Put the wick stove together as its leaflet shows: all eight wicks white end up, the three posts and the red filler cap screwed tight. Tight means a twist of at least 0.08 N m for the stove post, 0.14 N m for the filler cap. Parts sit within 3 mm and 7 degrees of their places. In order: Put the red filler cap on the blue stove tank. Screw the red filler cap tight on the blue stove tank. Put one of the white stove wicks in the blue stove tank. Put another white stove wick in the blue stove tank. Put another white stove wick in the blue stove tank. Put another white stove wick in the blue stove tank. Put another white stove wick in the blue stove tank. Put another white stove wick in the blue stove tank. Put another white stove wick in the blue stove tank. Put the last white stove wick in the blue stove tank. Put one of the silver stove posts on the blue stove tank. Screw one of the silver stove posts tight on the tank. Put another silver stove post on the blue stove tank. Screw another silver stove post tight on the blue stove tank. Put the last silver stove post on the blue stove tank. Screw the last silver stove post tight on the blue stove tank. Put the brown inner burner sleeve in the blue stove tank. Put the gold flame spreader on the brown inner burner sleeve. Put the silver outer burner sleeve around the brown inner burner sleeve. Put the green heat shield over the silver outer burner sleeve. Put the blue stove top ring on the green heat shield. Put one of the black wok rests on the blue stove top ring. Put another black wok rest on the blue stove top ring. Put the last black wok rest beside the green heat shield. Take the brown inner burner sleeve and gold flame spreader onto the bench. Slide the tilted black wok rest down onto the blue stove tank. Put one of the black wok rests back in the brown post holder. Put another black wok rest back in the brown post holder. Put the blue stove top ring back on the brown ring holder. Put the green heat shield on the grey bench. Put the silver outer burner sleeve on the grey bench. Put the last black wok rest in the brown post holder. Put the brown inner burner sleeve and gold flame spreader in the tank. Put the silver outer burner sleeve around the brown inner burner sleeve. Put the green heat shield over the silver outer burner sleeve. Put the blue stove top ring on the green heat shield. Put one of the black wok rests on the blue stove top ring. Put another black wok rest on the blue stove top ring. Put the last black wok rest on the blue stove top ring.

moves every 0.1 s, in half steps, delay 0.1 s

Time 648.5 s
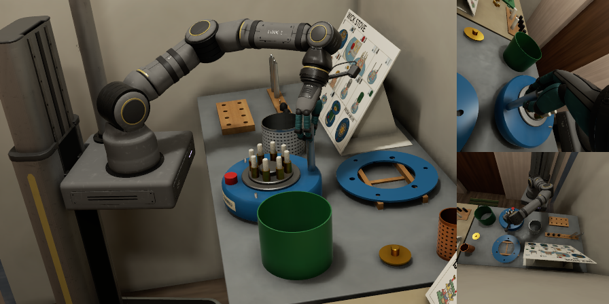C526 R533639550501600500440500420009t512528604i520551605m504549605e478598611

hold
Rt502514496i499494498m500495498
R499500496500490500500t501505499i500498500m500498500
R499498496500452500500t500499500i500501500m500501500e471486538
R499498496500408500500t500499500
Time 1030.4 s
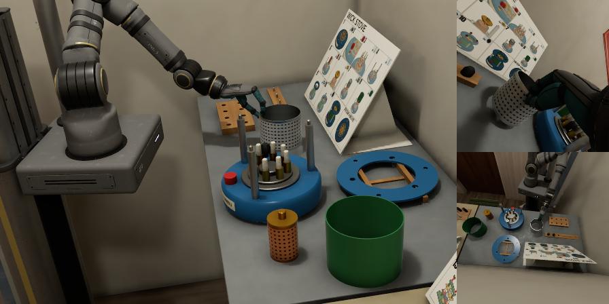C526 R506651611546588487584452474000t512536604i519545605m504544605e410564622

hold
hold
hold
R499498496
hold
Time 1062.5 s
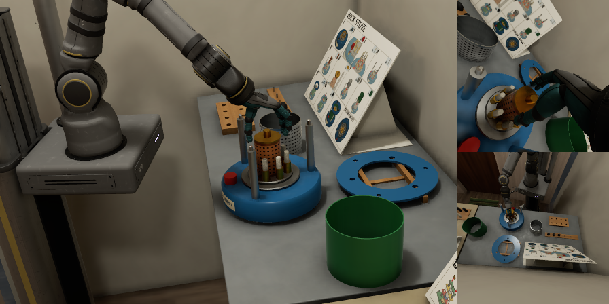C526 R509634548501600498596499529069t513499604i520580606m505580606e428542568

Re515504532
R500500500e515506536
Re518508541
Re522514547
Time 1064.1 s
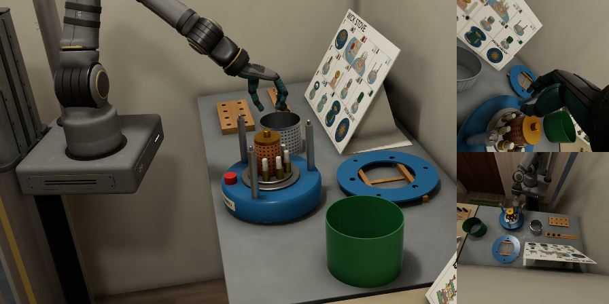C526 R513624566511599498599488496025t513520605i520558606m505557606e418543591

R506534609496554480500e456640688
R504534601496550482500i500501500m500501500e448684680
R501536596495550485500e445710644
R500538600493554483500e449730602
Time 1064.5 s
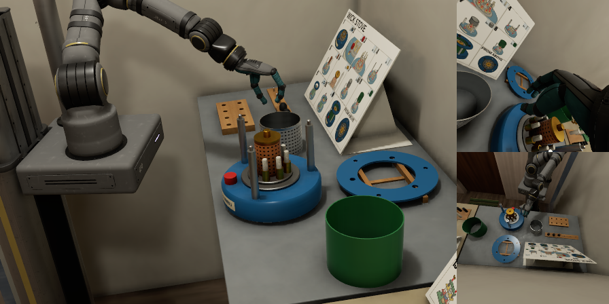C526 R514629585521597490591477465022t513522605i520556605m505557605e410564623

R497544609490560482500
R493544607488560482500
R491542600489556484500
R492538583489548488500
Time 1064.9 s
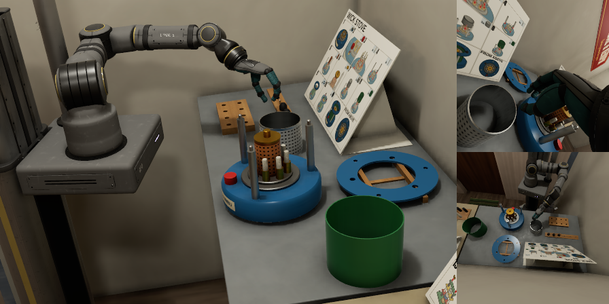C526 R513636604525594477571466439022t513522605i520557605m505557605e403603636

R493534569492540491500
R495530546495528495500
R497526525497516496500
R500518510
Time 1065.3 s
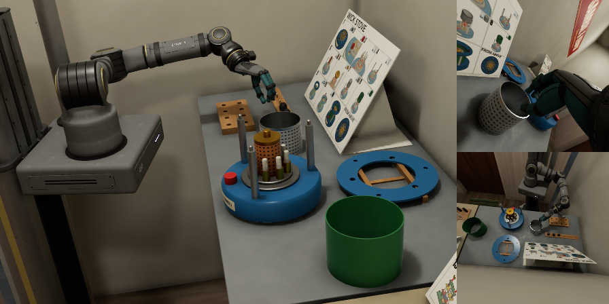C526 R512643617524590465551457425022t513522605i520557605m505557605e408616635

R501512504500502500500
hold
hold
hold
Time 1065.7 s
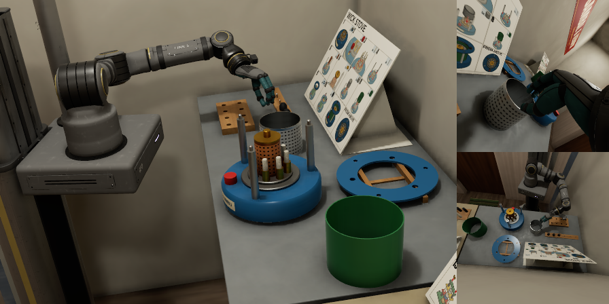C526 R512645618523590463548456424022t513522605i520557605m505557605e410617635

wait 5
R501508496
R503520495
R503532495e502502500
R504538497e504502499
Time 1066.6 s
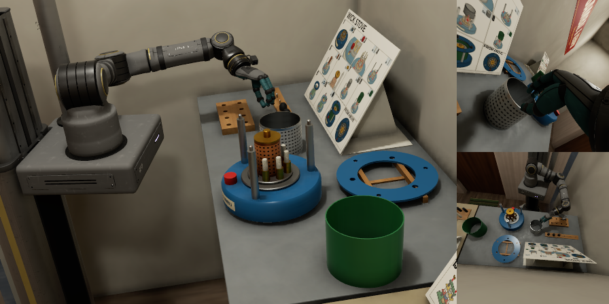C526 R512647618523590463548456424022t513522605i520557605m505557605e410618635

R502538498
R502534498t500503499i500499500m500498500
R502526498t500506500i500496501m500496501
R502520498t500505500i500496500m500496500e502502500
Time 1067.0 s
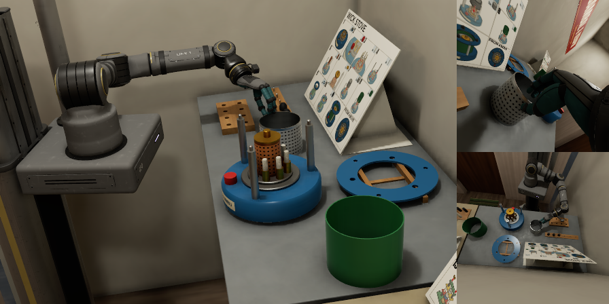C526 R512653618523590463548456424022t513522605i520557605m505557605e410619635

R502512498500500498500t500504500i500495500m500495500e502498502
Rt500504500i500494500m500494500
Rt500504500
Rt500504500i500495500m500495500
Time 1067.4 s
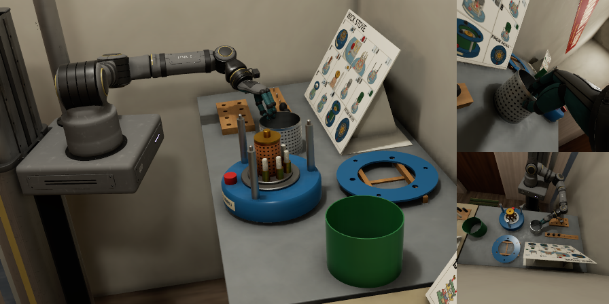C526 R512656618524590463548456424011t513528604i520551605m505551605e410619635

Rt500504500i500494500m500494500
Rt500505500i500494500m500494500
Ri500494500
Rt500503499i499496499m500498499
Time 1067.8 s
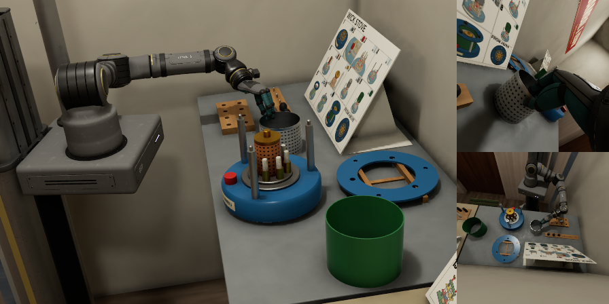C526 R512656618524590463548456424001t513532605i520546606m505545606e410619635

Rt501510496i498493497m500496497
Rt502518492i498492496m499494495
Rt503521491i498493496m499493495
Ri499494497
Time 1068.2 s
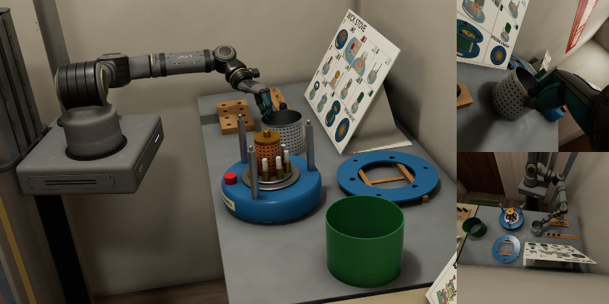C526 R512656618524590463548456424000t512531605i519542605m505543605e410619635

Ri499495497
Ri499497498
R500492498t504519492i499497498
R500486498
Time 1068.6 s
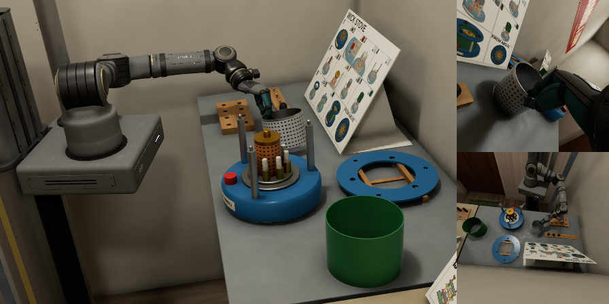C526 R512656618524590463548456424000t511532604i519540605m504543604e410619635

R500478498
R502474498
R502470498
R502470498
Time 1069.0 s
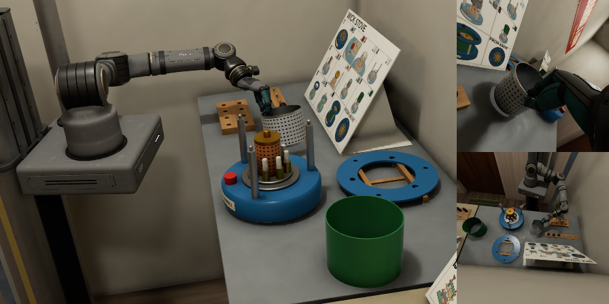C526 R512653618524590463548456424000t512532604i519540605m504543604e410617635

R500472498
R500478500
R500484500
hold
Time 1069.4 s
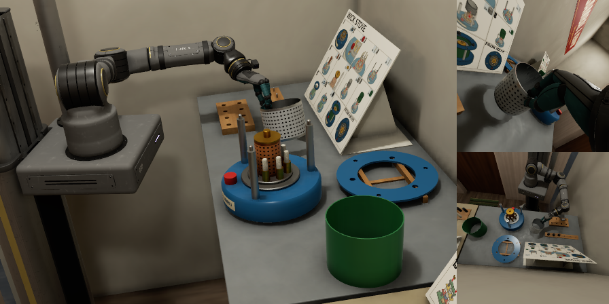C526 R512649618524590463548456424000t512532604i519540605m504543604e410615635

hold
R502498498t505520492i499497498m500493497
hold
hold
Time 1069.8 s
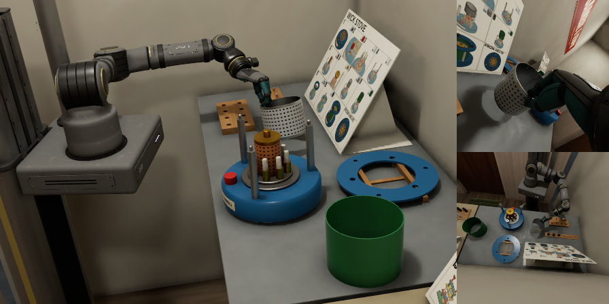C526 R512648618524590463548456424000t512532604i519540605m505544605e410615635

R500504498
R500512498
R500522498
R500526498
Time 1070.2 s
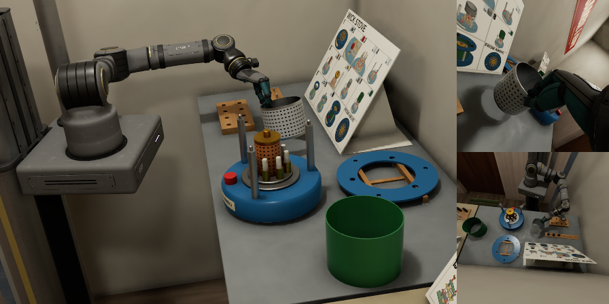C526 R512648618524590463548456424000t512532604i519540605m505544605e410615635

R500528498
R500526498t504516494i500501500m500495497
R500520498t501505498i500499500m500498499
R502516498500500502500t500499500i500501500m500501500
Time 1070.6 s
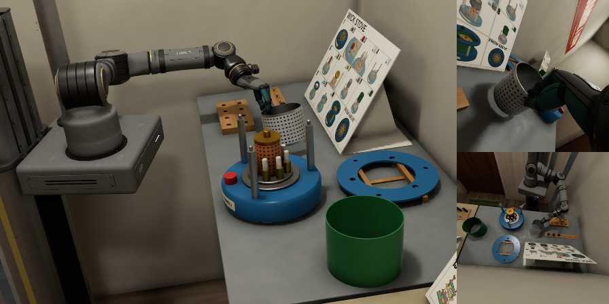C526 R512653618524590463548456424000t512532604i519541605m505544605e410617635

Rt500499500m500501500
Rt500499500i500501500m500502500
Rt500499499i500505501m500503500
Rt501496499i500508501m500506500
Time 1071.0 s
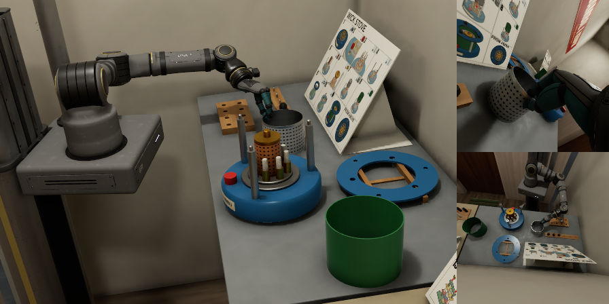C526 R512655618523590463548456424002t512528605i519541605m505545605e410618635

Rt501490499i500519500m500511500
Ri500517499m500509500
Rt501496500i501511499
Rt500501500i501503499
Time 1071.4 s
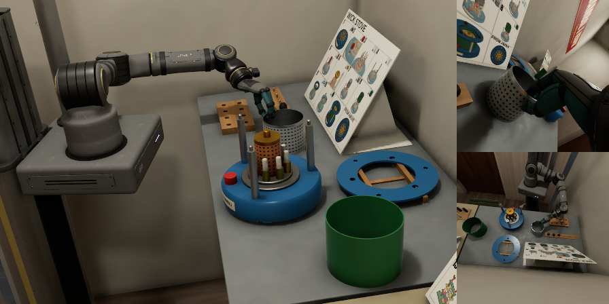C526 R512655618523590463548456424020t512521604i519554606m505554605e410618635

hold
hold
R500486498i500499500
R500472498e498496500
R500460498
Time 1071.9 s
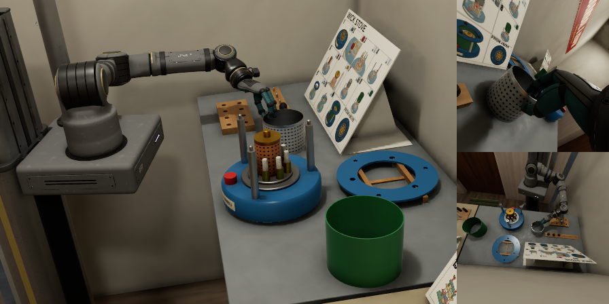C526 R512655618523590463548456424022t512522604i520557605m505556605e410617635

R502456498
R502462498
R502470498
R500482498
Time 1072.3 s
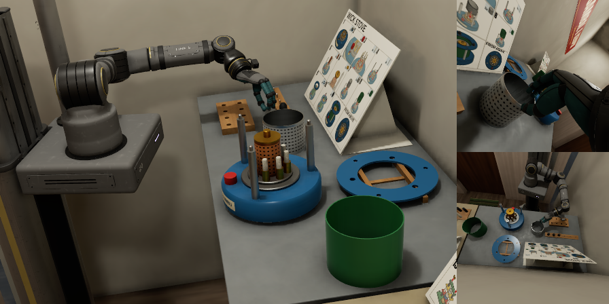C526 R512648618523590463548456424022t512522604i520557605m505556605e410615635

R500488500
hold
hold
hold
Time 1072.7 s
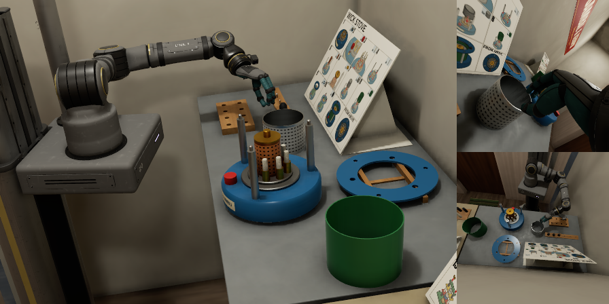C526 R512645618523590463548456424022t512522604i520557605m505556605e410614635

R507506505
R511514512
R513526516
R513532516
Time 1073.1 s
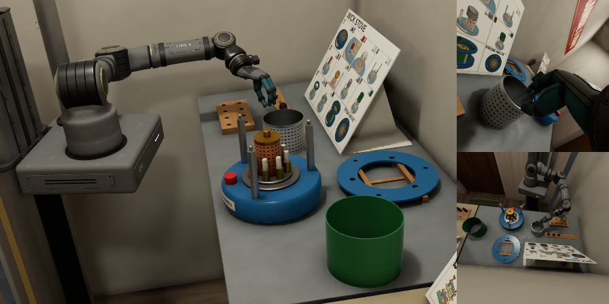C526 R513647620523590463548456424022t512522604i520557605m505556605e411614635

R510536510
R507538505t500502500i500497500m500497500
R502534500t500504500i500495500m500495500
R500526500502500498500i500495500
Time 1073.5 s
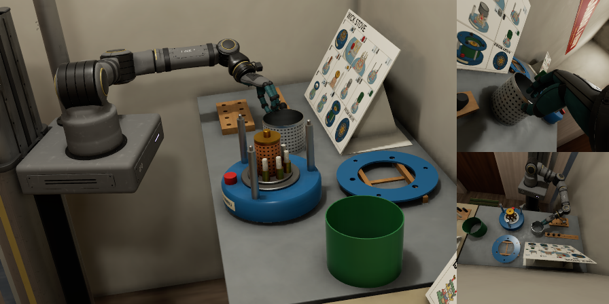C526 R515653622523590463548456424020t512523604i520555605m505555605e414617635

R500514498t500503500i500495500m500495500
Rt500503500i500495500m500495500
Rt500503500i500494500m500495500
Rt500503501i500494500m500495500
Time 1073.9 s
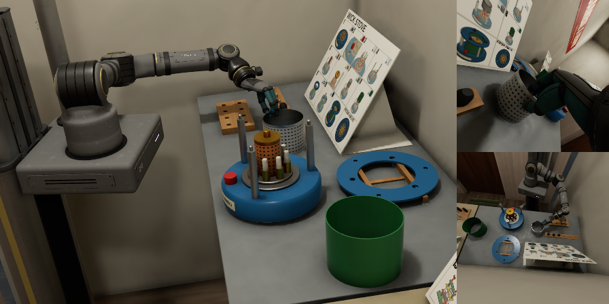C526 R514656622524590463548456424010t513526604i520549606m505549605e414618634

Rt500503501i500494500m500495500
Rt500504500i500498500m500495500
Rt500506500i500500499
hold
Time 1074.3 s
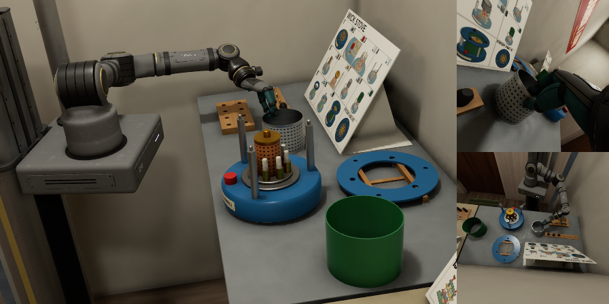C526 R514656622524590463548456424002t513530605i520545606m506544606e414618634

Rt501508498i499494499m499497498
Rt501513494i498491497m499493495
Rt502518492i497488496m499490494
Rm499491495
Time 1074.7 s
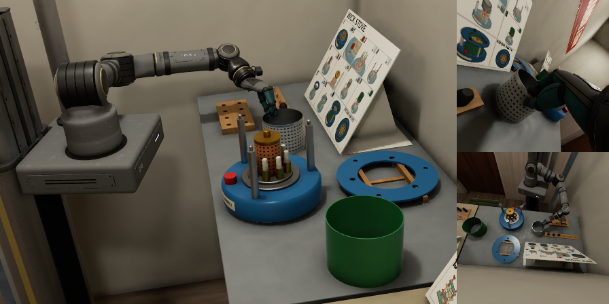C526 R514656622524590463548456424000t512531605i520543606m505542605e414618634

Rt504520492i498494497m499492496
Ri499498499
R502492500t505519492
R502486500
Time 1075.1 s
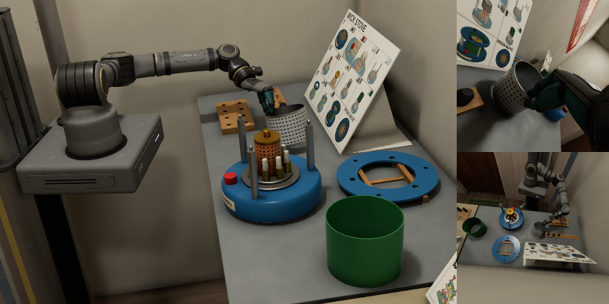C526 R514656622524590463548456424000t511531605i519538604m505542605e414618634

R502478498
R500474498
R500470498
R500468498
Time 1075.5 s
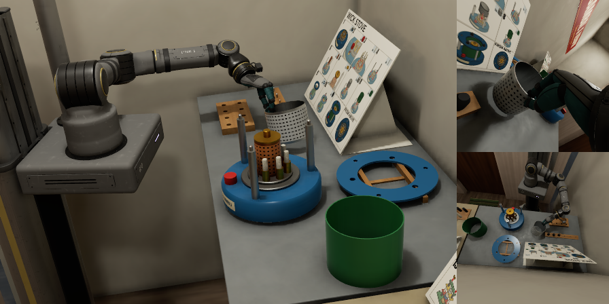C526 R515653622524590464548456424000t511531604i519539604m506542605e414617635

R500472498
R500478498
R502486498
R502492498
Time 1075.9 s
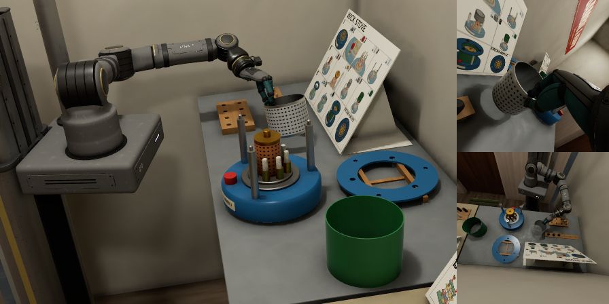C526 R514648622524590464548456424000t511531604i519539604m506542605e413614635

Rt505520492m499491495
R500496498
hold
hold
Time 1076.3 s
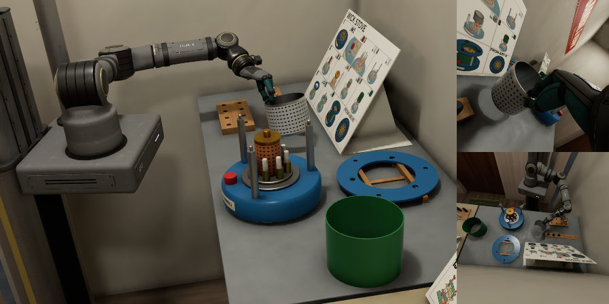C526 R515648622524590463548456424000t511531604i519539604m507542605e413614635

hold
R500490490500502500500e502506500
R500482478500504502500e500498500
R499470464502506502500
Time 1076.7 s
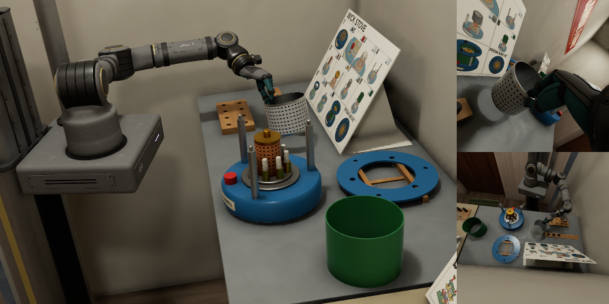C526 R514647621524590463547456424000t511531604i519539604m507542605e413614635

R497462456505506503500
R497452445505508503500
R496446438505510503500t506520492i500498499m497491494
R496436427505512503500
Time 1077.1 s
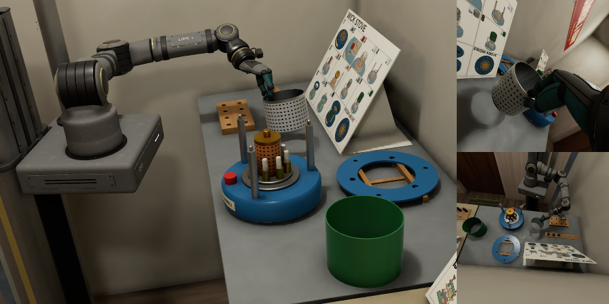C526 R514640613520591465545459421000t511531604i519539604m507542605e413610636

R494430420507514505500
R492422410507514505500e516454499
R489418404509516504500
R487420405509514504500
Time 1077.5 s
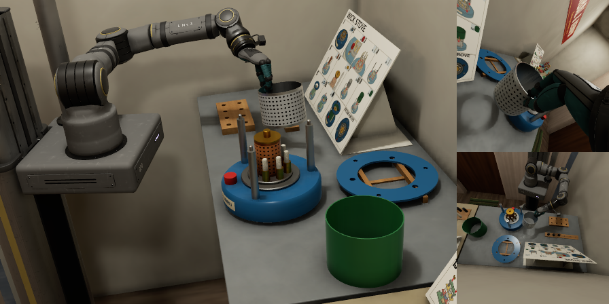C526 R512628599515593468539464415000t512531604i520539605m507542604e414602636

R485426407507514503500
R485432417505512503500
R487440423505512503500
R486452431507512503500
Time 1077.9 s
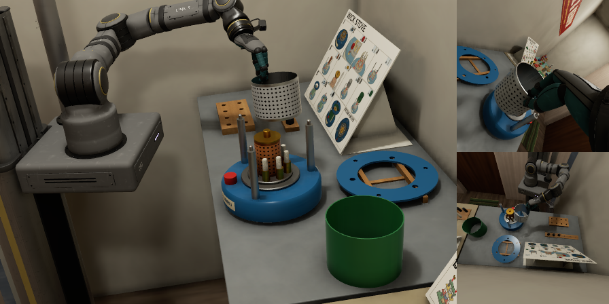C526 R510615584511595471533469411000t513531604i520539605m507541604e417593635

R487464435507510503500
R484478432506510501500
R481488428504510501500e518482488
R481496426504512501500e518490490
